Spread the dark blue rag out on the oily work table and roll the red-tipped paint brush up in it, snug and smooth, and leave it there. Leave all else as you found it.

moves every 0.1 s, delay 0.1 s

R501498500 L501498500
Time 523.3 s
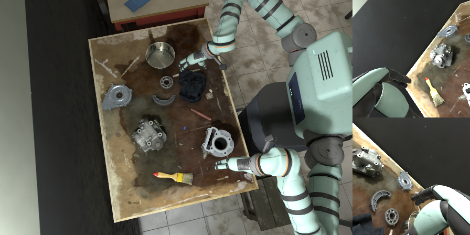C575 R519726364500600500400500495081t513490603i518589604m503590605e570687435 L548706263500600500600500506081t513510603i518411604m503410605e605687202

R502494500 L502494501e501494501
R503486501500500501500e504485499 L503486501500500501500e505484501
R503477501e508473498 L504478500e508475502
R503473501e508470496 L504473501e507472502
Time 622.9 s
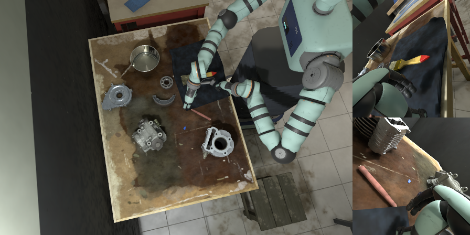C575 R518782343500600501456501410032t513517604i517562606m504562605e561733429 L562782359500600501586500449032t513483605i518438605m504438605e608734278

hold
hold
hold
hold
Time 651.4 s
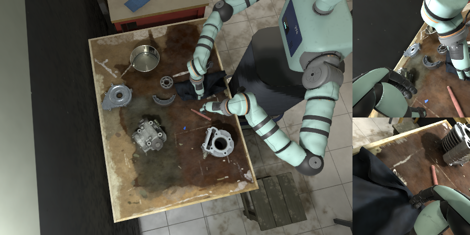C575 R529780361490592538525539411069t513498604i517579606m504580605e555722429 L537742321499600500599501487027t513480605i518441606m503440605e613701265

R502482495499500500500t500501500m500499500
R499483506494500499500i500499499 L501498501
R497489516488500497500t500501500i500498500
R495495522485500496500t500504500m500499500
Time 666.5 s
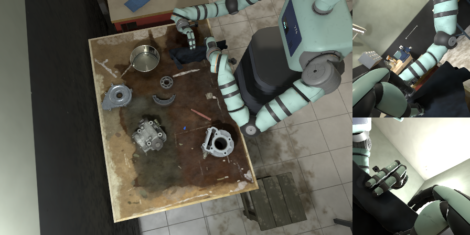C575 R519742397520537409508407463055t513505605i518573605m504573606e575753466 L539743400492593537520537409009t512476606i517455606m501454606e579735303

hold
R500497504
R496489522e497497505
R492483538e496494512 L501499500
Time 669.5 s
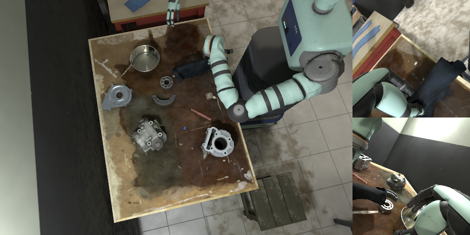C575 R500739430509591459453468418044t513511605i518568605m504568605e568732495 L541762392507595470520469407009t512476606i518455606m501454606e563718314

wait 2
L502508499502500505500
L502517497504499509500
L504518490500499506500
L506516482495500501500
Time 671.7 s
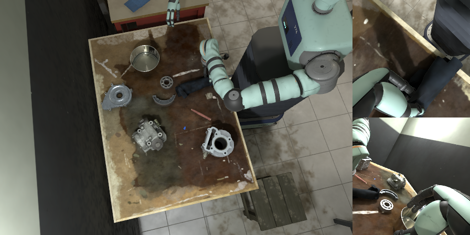C575 R500739430509591459453468418044t513511605i518568605m504568605e568732495 L544781375515564425515424437009t512476606i518455606m501455606e560717325

hold
L501497498t504468487i498520491m503510495
L502496497t502476492i498513494m503506496
L502496497t501493498i500495500m502496499
L502495496t500493499i501498499m500499499
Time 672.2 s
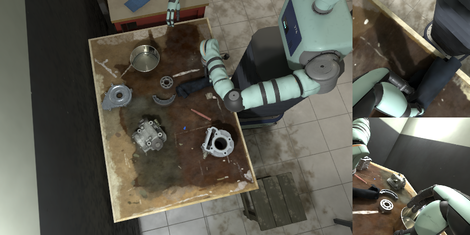C575 R500739430509591459453468418044t513511605i518568605m504568605e568732495 L545780375515564425515424437010t512475606i516454606m503453606e560717325

L502495496t501499499i502493499m500494499
L501495497t500497499i501498498m500498499
L501495497t501503499i500493498m500493499
L501495499t500502499i500498500m500497499
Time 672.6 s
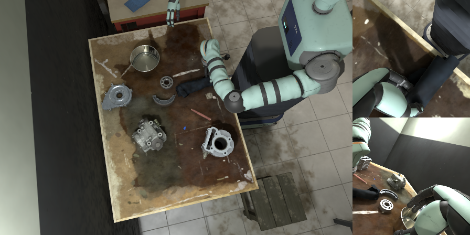C575 R500739430509591459453468418044t513511605i518568605m504568605e568732495 L545779373515565425515424437014t513473605i518447605m503446605e560715323

L499495508t500508499i500494500m500494499
L497496517t500505500i500498501m500498500
L496496522t500509500i500493500m500494500
L496494522t500504500i500497500m500497500
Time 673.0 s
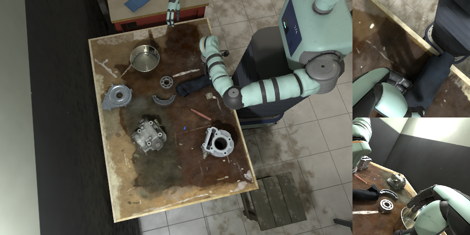C575 R500739430509591459453468418044t513511605i518568605m504568605e568732495 L544777380516564425515423438027t513480604i518441605m503441605e558714329

L496490519503500501500t500508500i500493500m500493500
L496486515506500501500t500510500i500490500m500491500
R502498498 L495480509511500502500
L495475505515500503500
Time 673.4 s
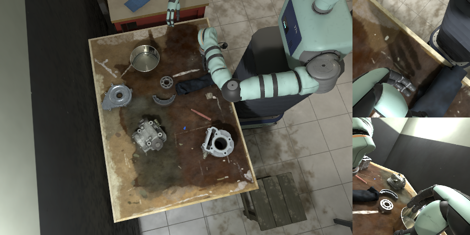C575 R500739430509591459453468418044t513511605i518568605m504568605e568732495 L541772387515571431516430431047t513490604i518431605m503431605e557712331

L495473504517501504500
L494472503517501503500
L494471503516500503500e505503480
L495473502515500503500
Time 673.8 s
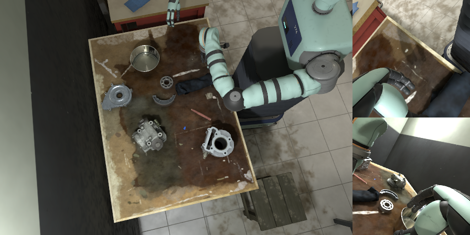C575 R500739430509591459453468418044t513511605i518568605m504568605e568732495 L538760390510587451519450415050t513492604i518429605m503430605e559712322

L498484501509500501500
L500494500503500500500
hold
hold
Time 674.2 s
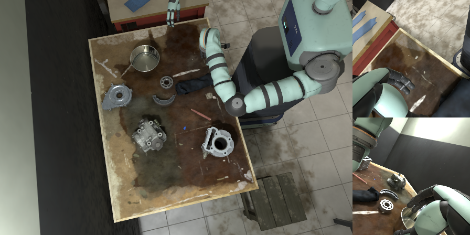C575 R500739430509591459453468418044t513511605i518568605m504568605e568732495 L537757390509591459519458411050t513492604i518429605m503430605e560712319

R498501495502504499500 L492509482507499502500t500496500i500503500m500502500
R496504491504508499500t500501500i500499500m500499500 L483518465515499504500t500495500m500501500
R495505487504509499500 L480521458518499505500t501486499i499509500m500504500
R495505488504509499500t500500499 L479522458517498505500t500496500i500504500m500504500
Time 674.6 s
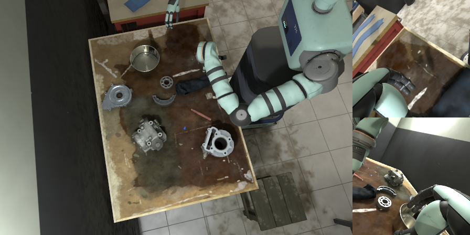C575 R498741427507592462445472421043t513511605i518567605m504567605e567732494 L530763379506597476522475406041t513486604i518433605m503432605e569722305

R494505490505509500500t500501500 L479522461517498504500t500497500i500505500m500505500
R494505491505509500500 L479521464516499504500t500498501i500505500m500504500
R495505490504508499500i500499500m500499500 L479517472511499504500m500504500
R494505490504508499500 L479513481505499503500t500497500i500503500m500504500
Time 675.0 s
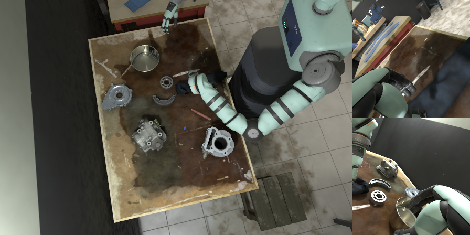C575 R495744423504595468434478428042t513512605i518567605m504567605e565732492 L520773365501600498525498403031t513482604i518440605m503437605e580732297

R494505491505509500500t500505500i500497500m500498500 L480508488502500501500t500499500i500501500m500500501
R494505491504509500500t500501500i500499500m500499500 L481505492t500492498i500506499m500502500
R495505490504509499500 L482502494t500499500i500501500m500502500
R495505490505509499500t500499500m500499500 L483500494t500495499i500503499m500503499
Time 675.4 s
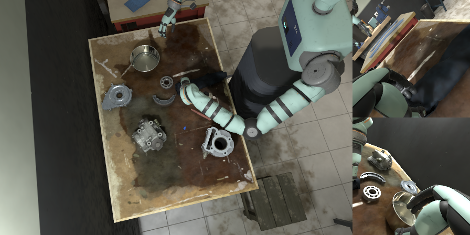C575 R492747419501597474425484436039t513514605i518565605m504565605e563732488 L511776360501600500525500403023t513477604i518444605m503440605e578732301

R494505490505508500500 L484500493t500492498i500505499m500504499
R494505490504508500500t500501500i500499500e494502484 L484499492t500493498i500505499
R495505489504509499500 L486495492t500497500i500502500
R495505490505509499500 L490488491t500502501
